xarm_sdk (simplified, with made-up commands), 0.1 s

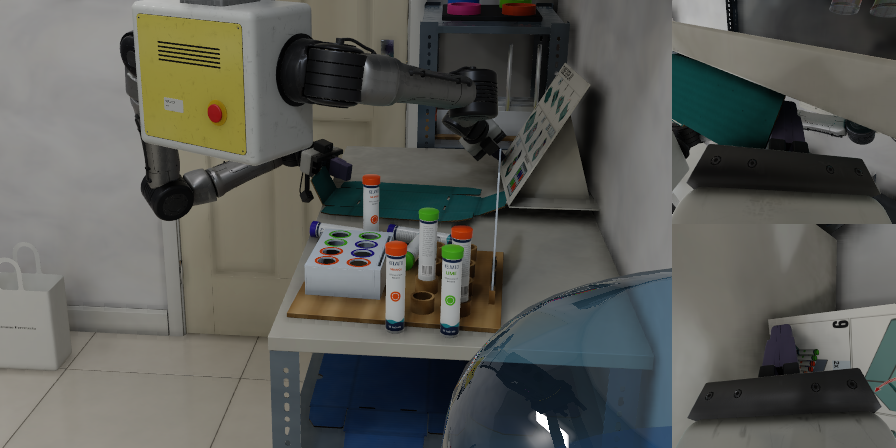R 781 -195 902, 73 -22 -65, 44 -58 69, 0. L 413 13 907, -7 -98 -17, 100 -7 2, 0. Base. Camera -1293 -1208 1528, 76 56 -34, 59 -81 0
right.set_servo_cartesian([780.7, -195.2, 902.0, 133.1, -19.0, 56.4])
right.set_gripper_position(0)
left.set_servo_cartesian([413.1, 13.2, 907.0, 173.2, 79.9, 79.1])
left.set_gripper_position(0)
base.move(0.0, 0.0, 0.0)

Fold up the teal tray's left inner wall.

right.set_servo_cartesian([785.0, -208.2, 894.7, 132.8, -18.8, 56.5])
right.set_gripper_position(45)
left.set_servo_cartesian([402.9, 4.4, 905.0, 176.8, 80.3, 83.5])
